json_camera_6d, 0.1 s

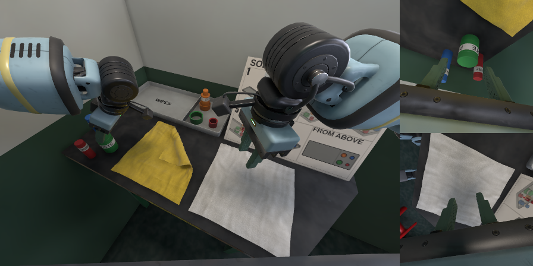R 110 50 335, -6 67 74, -18 -74 65, 36. L -286 -10 453, -54 50 68, -14 74 -66, 66. Base. Camera 432, 0 -66 -75
{"right": {"position": [0.110, 0.050, 0.335], "rotation": [-0.982, 0.094, -0.163, -0.178, -0.738, 0.650], "gripper": 0.036}, "left": {"position": [-0.286, -0.010, 0.453], "rotation": [0.827, 0.452, 0.334, -0.140, 0.742, -0.656], "gripper": 0.066}, "base": [0.000, 0.000, 0.000]}

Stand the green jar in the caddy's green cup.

{"right": {"position": [0.110, 0.050, 0.336], "rotation": [-0.982, 0.094, -0.163, -0.178, -0.738, 0.651], "gripper": 0.036}, "left": {"position": [-0.301, 0.003, 0.470], "rotation": [0.828, 0.452, 0.333, -0.141, 0.742, -0.656], "gripper": 0.066}, "base": [0.000, 0.000, 0.000]}
